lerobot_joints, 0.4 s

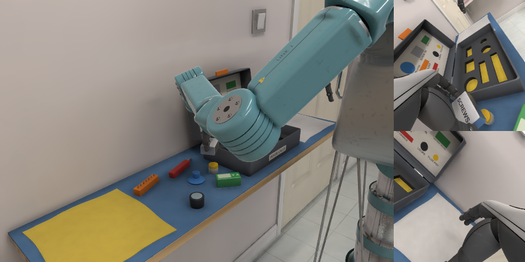R joints -4 53 -16 134 22 -72 45, 368 -289 138, 0 0 -100, 100 0 0, 96, tips 15 -12 123, 21 106 124, 4 106 125. L joints 27 43 -35 99 67 -63 -33, 443 204 102, 0 0 -100, -48 88 0, 36, tips 15 -12 125, 15 -81 126, 6 -44 63. Torso joints 397. Base. Camera -137 835 488, 65 -65 -38, -72 -70 -3
{"right_j1.pos": -3.9, "right_j2.pos": 53.4, "right_j3.pos": -16.1, "right_j4.pos": 133.7, "right_j5.pos": 21.9, "right_j6.pos": -72.1, "right_j7.pos": 45.1, "right_grip.pos": 100, "right_thumb_x.pos": 15.1, "right_thumb_y.pos": -12.1, "right_thumb_z.pos": 123.1, "right_index_x.pos": 21.2, "right_index_y.pos": 105.7, "right_index_z.pos": 124.2, "right_middle_x.pos": 4.0, "right_middle_y.pos": 106.4, "right_middle_z.pos": 125.3, "left_j1.pos": 27.2, "left_j2.pos": 42.5, "left_j3.pos": -34.8, "left_j4.pos": 99.5, "left_j5.pos": 67.2, "left_j6.pos": -62.9, "left_j7.pos": -33.4, "left_grip.pos": 37, "left_thumb_x.pos": 15.3, "left_thumb_y.pos": -11.7, "left_thumb_z.pos": 124.6, "left_index_x.pos": 15.0, "left_index_y.pos": -81.1, "left_index_z.pos": 125.6, "left_middle_x.pos": 6.1, "left_middle_y.pos": -43.7, "left_middle_z.pos": 63.3, "t1.pos": 397.0, "forward.pos": 0.0, "left.pos": 0.0, "turn_left.pos": 0.0}

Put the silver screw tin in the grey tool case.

{"right_j1.pos": -3.9, "right_j2.pos": 53.4, "right_j3.pos": -16.0, "right_j4.pos": 133.7, "right_j5.pos": 22.0, "right_j6.pos": -72.0, "right_j7.pos": 45.1, "right_grip.pos": 100, "right_thumb_x.pos": 15.0, "right_thumb_y.pos": -12.0, "right_thumb_z.pos": 123.1, "right_index_x.pos": 21.2, "right_index_y.pos": 105.6, "right_index_z.pos": 124.3, "right_middle_x.pos": 4.0, "right_middle_y.pos": 106.3, "right_middle_z.pos": 125.3, "left_j1.pos": 39.6, "left_j2.pos": 27.8, "left_j3.pos": -43.5, "left_j4.pos": 89.2, "left_j5.pos": 67.0, "left_j6.pos": -69.9, "left_j7.pos": -40.9, "left_grip.pos": 22, "left_thumb_x.pos": 16.2, "left_thumb_y.pos": -28.2, "left_thumb_z.pos": 122.6, "left_index_x.pos": 16.7, "left_index_y.pos": -65.2, "left_index_z.pos": 123.6, "left_middle_x.pos": 6.1, "left_middle_y.pos": -44.1, "left_middle_z.pos": 62.7, "t1.pos": 397.0, "forward.pos": -0.1, "left.pos": 0.2, "turn_left.pos": 0.0}
